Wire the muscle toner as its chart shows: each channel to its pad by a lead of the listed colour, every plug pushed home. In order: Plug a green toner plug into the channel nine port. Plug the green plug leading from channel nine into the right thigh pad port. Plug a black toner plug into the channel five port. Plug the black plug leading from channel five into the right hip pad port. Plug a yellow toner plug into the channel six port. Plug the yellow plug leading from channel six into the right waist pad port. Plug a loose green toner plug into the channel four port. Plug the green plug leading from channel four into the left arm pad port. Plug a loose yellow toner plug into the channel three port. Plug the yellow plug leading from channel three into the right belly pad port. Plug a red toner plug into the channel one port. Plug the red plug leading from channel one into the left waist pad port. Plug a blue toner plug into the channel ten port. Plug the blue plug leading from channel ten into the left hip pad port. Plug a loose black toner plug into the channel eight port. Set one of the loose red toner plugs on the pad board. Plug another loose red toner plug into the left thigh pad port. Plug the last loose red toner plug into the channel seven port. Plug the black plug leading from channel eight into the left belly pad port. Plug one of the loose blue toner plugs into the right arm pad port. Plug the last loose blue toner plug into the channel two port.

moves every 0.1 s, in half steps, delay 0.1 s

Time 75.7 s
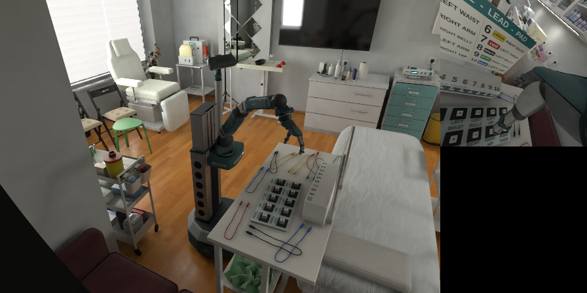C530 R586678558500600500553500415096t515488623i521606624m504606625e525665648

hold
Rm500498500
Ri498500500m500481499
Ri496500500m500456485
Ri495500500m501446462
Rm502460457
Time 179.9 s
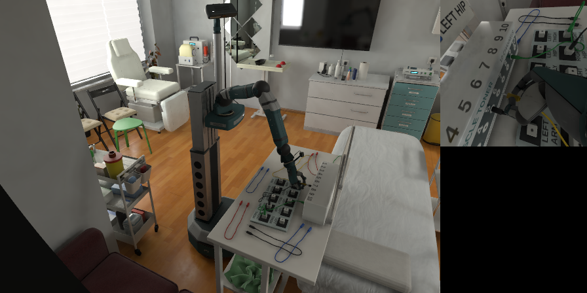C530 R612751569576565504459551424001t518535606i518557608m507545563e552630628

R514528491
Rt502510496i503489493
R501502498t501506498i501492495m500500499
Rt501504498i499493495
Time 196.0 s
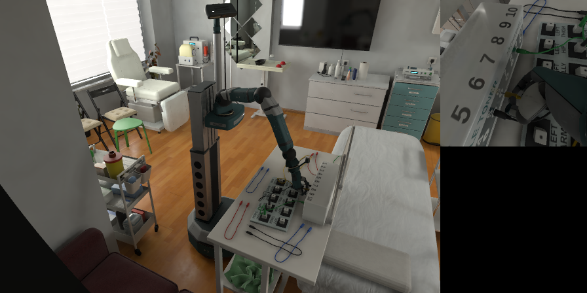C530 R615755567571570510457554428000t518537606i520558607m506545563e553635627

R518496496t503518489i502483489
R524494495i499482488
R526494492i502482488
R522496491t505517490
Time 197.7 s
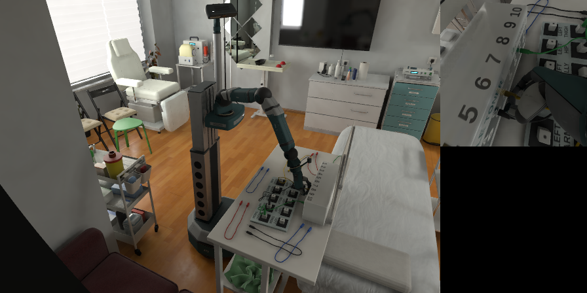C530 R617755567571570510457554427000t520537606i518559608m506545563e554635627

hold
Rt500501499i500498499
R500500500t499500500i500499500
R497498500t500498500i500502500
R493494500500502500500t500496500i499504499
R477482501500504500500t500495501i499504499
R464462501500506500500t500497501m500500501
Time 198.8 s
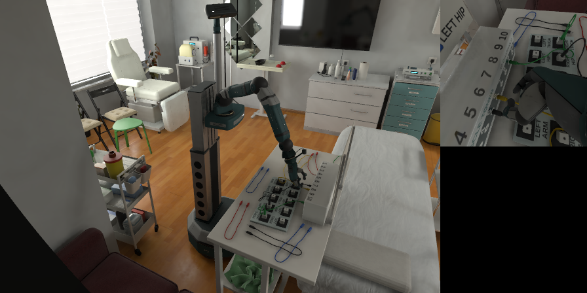C530 R609737571571570509457553427008t518531606i518564608m506545569e548617632

R525460601483448513500m500500502
R528486620479440515500m500500502
R525500631478434513500m500500502
R520500631475434514500
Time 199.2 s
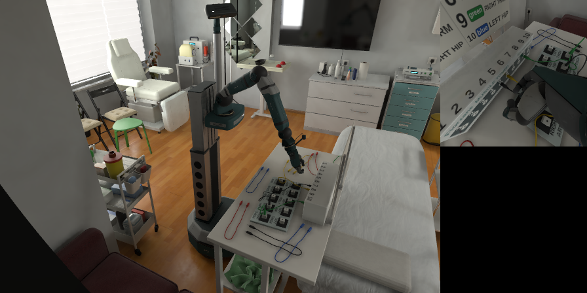C530 R613732595556579525488537408009t518530607i518564608m506544572e549607642

R511498633473434513500
R505498631473434513500m500499501
R501500627473434513500
R496500626473434510500
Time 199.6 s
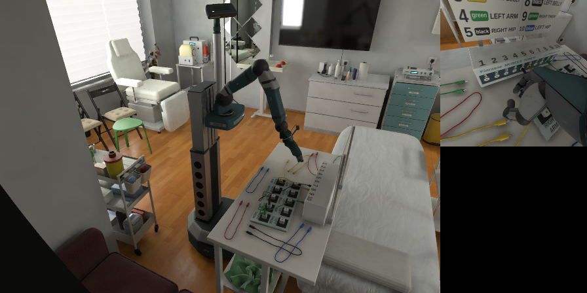C530 R612732621534589530532519407009t518530607i518564608m506543574e552601653

R489500623471436509500
R482502619471436509500
R477516612471438509500
R475538601474444505500
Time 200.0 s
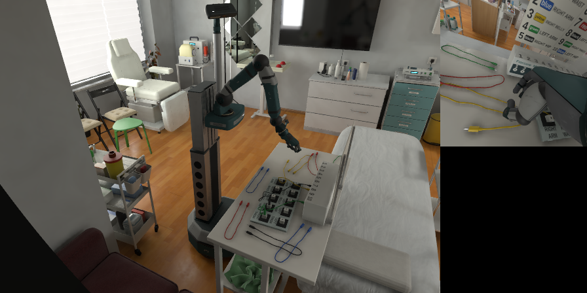C530 R607734645515597520571504429008t518530607i518564608m506543574e554598663

R485572568482462504500
R494598535492480501500
R501600516
R500586507
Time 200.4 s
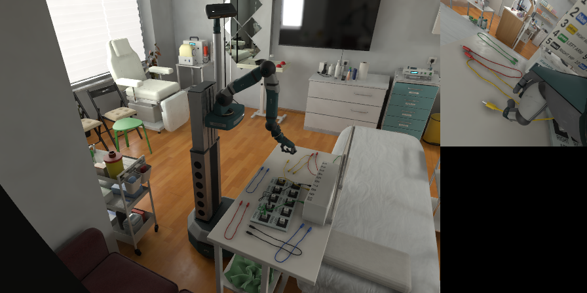C530 R605752654510599514583500444008t518530607i518564608m506543574e567613662

R500564503
R500546500
R500524500
hold
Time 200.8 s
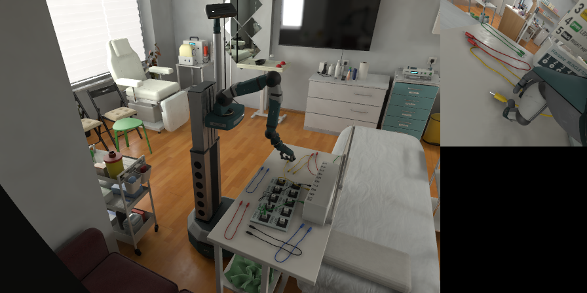C530 R605762654510598514582499443008t518530607i518564608m506543574e572623661

hold
hold
hold
R507512515500496500500
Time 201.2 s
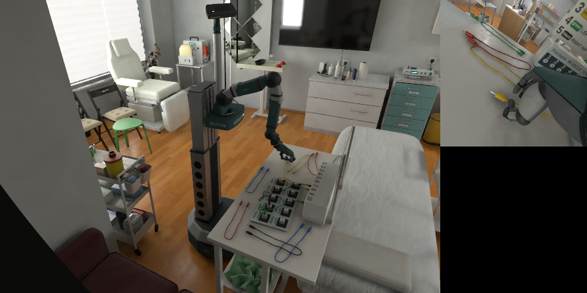C530 R605762654511598514582499443008t518530607i518564608m506543574e572623661

R513522530500492500500
R512530524500492500500
R507530510t500504500i501496500
R502518501t500502499i500498499
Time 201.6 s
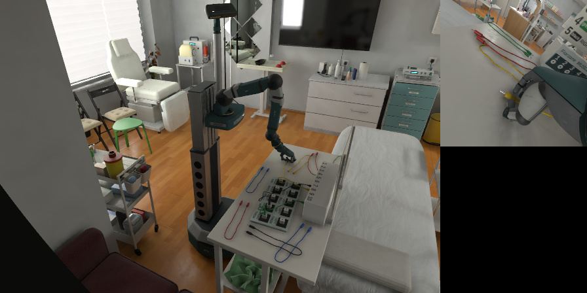C530 R607768659510598514585499447007t518531606i518564608m506543574e576629663

R500506500t500503500i500496500
Rt499500500i500499500
Rt500502500i501497499m500500498
Rt500504499i501496498m500500497
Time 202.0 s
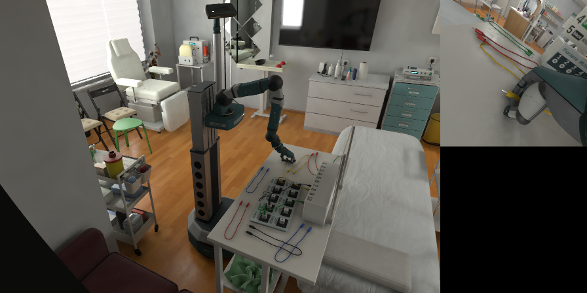C530 R607768659510598515585499447003t518533605i518561607m506543573e576629663

R500504500503502500500t500504499i500496499m500500497
R500504500508512496500t500504499i500496499m500500497
R500504500516522489500m500500497
R497504500520532483500m500500497
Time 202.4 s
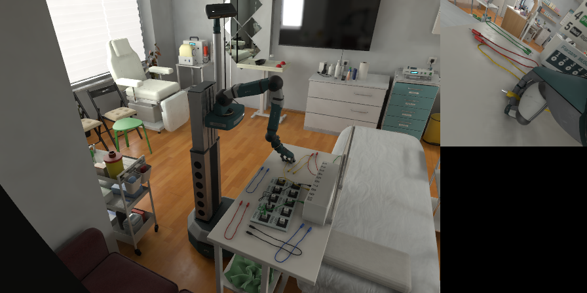C530 R607768659515597519580499440000t518536604i519558606m506543569e576630663

R497506500525538476500t501503500m500500497
R497506500527540473500m500500497
R497506500527538470500t500501501i500498500m500500497
R497506500525532469500m500501498
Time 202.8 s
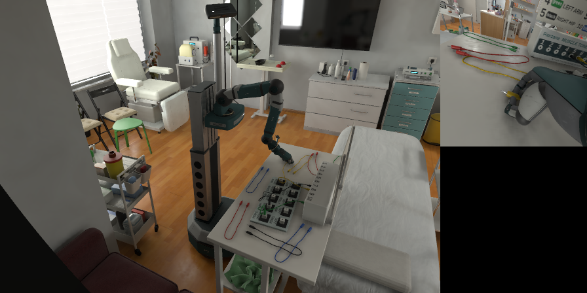C530 R608768659539587529561499421000t518536605i518558606m506543565e578636661

R496508499521526471500i500499500
R497508500513516482500t500501500i500499500m500500501
R498506499t500499500i500501500
Rt500498500i500502500
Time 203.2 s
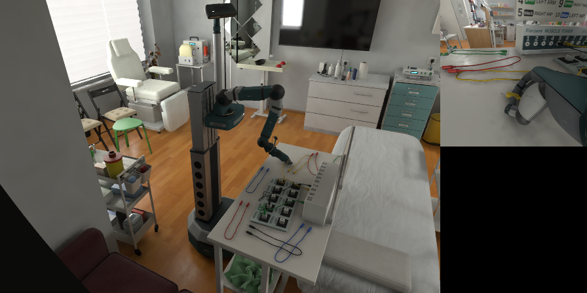C530 R608768659555578532551499414001t518535605i519559606m506544565e579643660

hold
hold
Rt499499502i499502502m500500509
Rt500501501i500500501m500500508
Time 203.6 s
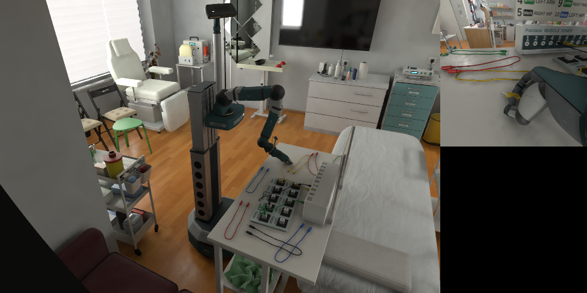C530 R608768659555578531551499414002t518534604i519560606m506543567e579643660

Rt500503500i500497500m500501502
Rt500504499m500500497
Ri500496499m500500497
Rt500504499m500500497
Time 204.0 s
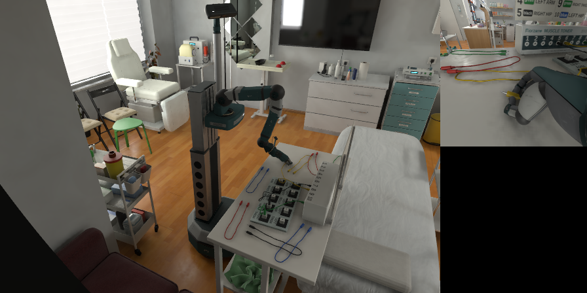C530 R608768659555578531550499414001t519535605i518559606m507543569e579643660

R499502502m500500497
R499488502m500500497
R499472502
R500460500m500501497
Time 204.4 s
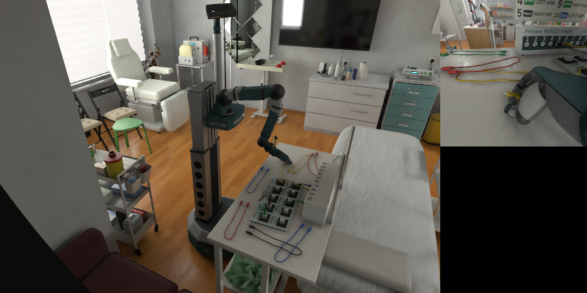C530 R608765659554578532550500414000t518536605i518559607m507543565e578640660

R500462500t499502500i500498500m500501498
R500476500i500499500m500501500
Rm500500502
Rt501502499
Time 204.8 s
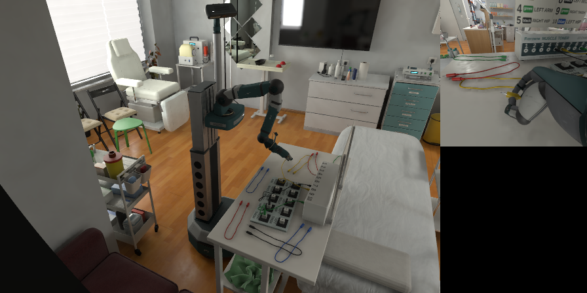C530 R608760659554578532550500414001t517536606i518560608m507545564e577634661

Ri501497499m500500502
R502496501t501503499
R502474501502500504500t501505498i501495498m500500499
R500444500504500508500
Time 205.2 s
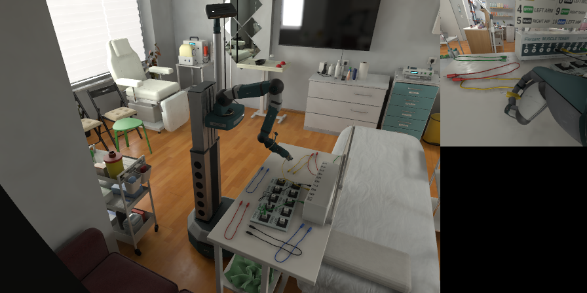C530 R608758659554578532550501414001t518536606i519559608m507544566e576631661

R500412497503500512500i501495497m500500498
R498394489499498514500m500501498
R498400459481488516500t501506497i501494497
R497420426462480514500t501507497i501493497
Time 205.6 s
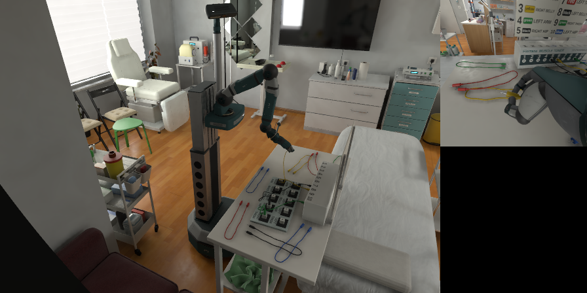C530 R608738655545584530553502415001t518536606i519559607m507545563e563607664

R491456401447474511500t500506497i500494497m500500499
R486484391437472511500
R482498387433474513500t501507497i501494497
R473498388434476516500t501508496i501492496
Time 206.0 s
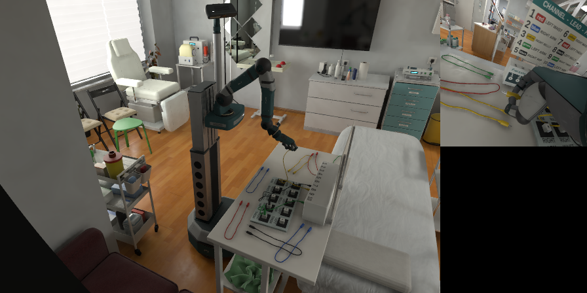C530 R605732633534594499569474432000t518536606i518558607m507545562e555603655

R465498389434478519500t501509495i502491496
R460500393435482521500t501511494i502490495
R456500395435484524500t501512494i502489494
R450500399434486529500
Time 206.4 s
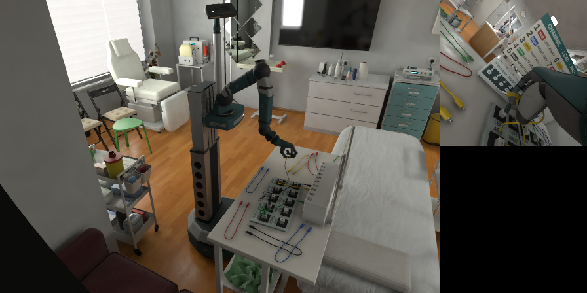C530 R596732608522588458583460460000t518537606i518558607m507545562e552608645

R444500401436488532500
R440500403437492535500
R433500406438494536500
R434504411441498536500
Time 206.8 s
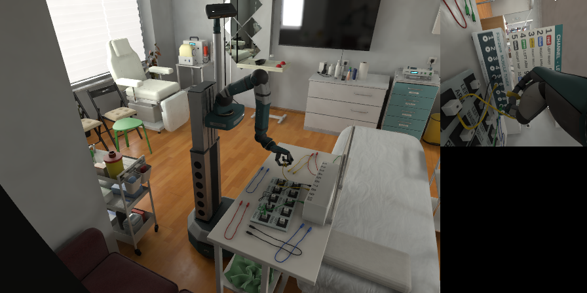C530 R584731587507564423594470483000t518537606i518558607m507545562e548615634

R445530432455500531500
R464558458472500521500
R480570480486500512500
R492564494t502510495i502490495
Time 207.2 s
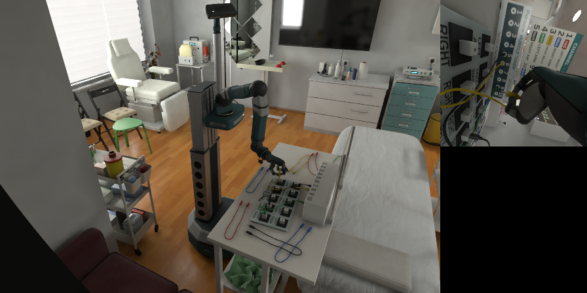C530 R575740576498545410598483489000t518537606i518558607m507545562e548629624

R496554499t502509496i502492496
R499540502t501505498i501495498
R500522500
R502508501
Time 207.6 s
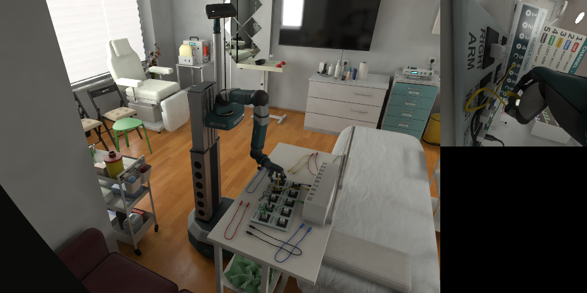C530 R575749576498544410598483489000t519536606i519558608m507545562e549638622

hold
R500500500
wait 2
R497504500
R496506499500502500500
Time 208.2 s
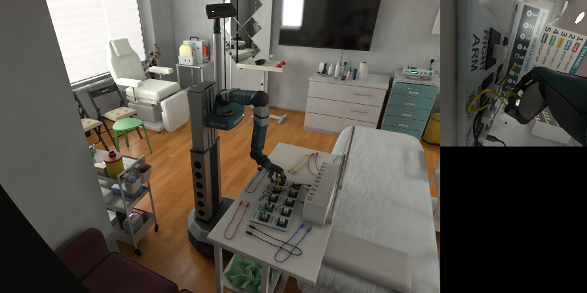C530 R575749576498544410598483489001t519536606i518558608m507545562e549639622

R497506498
R498504499
R499506502
R500506500
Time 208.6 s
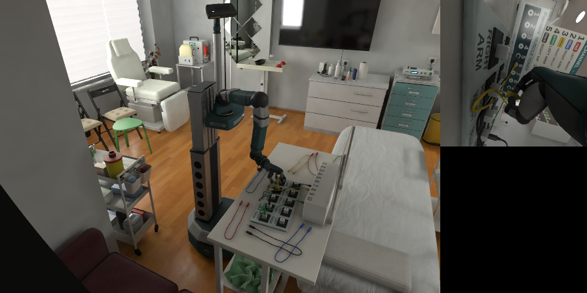C530 R574750576497544410598483489001t519536606i518558608m507545562e549640621

R500506500
R500506500500500500500
R502508501498498503500
R503508502497496508500
